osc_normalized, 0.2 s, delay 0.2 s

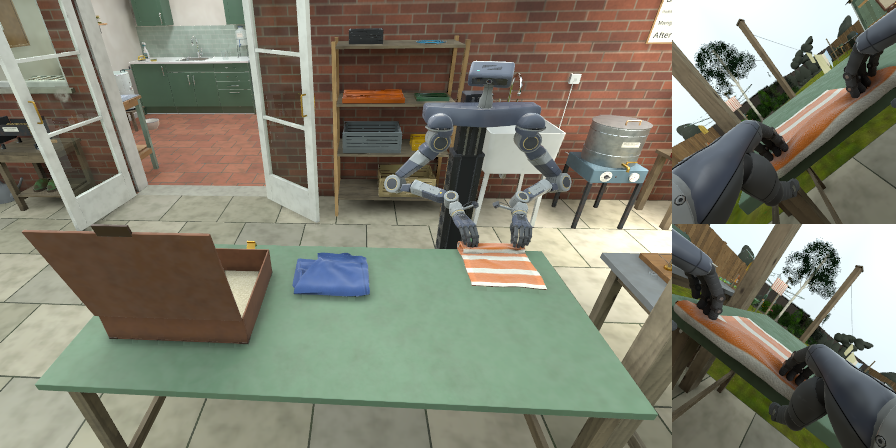R 449 -88 817, 51 15 -85, 84 15 52, 42, tips 14 19 124, 21 77 125, 4 76 125, -13 77 121, -28 78 110. L 450 96 818, 51 -16 -85, -83 16 -53, 43, tips 15 -19 124, 20 -77 125, 4 -77 125, -12 -76 122, -28 -77 110. Base. Camera 1811 -606 1744, -85 -5 -52, -5 100 -2

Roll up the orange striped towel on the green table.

[0.024, 0.007, -0.012, 0.002, -0.202, 0.001, 0.31, -0.003, -0.003, 0.005, 0.001, -0.020, 0.000, 0.000, -0.027, 0.000, 0.000, -0.007, 0.002, 0.000, -0.002, 0.000, 0.019, -0.005, -0.008, -0.008, -0.186, 0.000, 0.30, -0.006, 0.012, 0.006, 0.000, 0.017, 0.000, 0.000, 0.023, -0.001, 0.000, 0.001, 0.000, 0.000, 0.006, 0.000, 0.000, 0.000, 0.000]
